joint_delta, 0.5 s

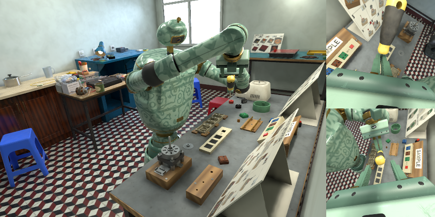R joints 121 24 -83 64 -78 119 -107, 524 -60 364, -35 60 -72, 87 50 0, 56. L joints 73 19 -32 125 118 -133 -113, 467 37 255, 33 -57 -75, -87 -50 0, 5. Torso joints 232. Base. Camera 954 -807 581, -70 60 -39, 67 73 -8

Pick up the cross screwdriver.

R436513534609523384608500 L500500500500500500500495
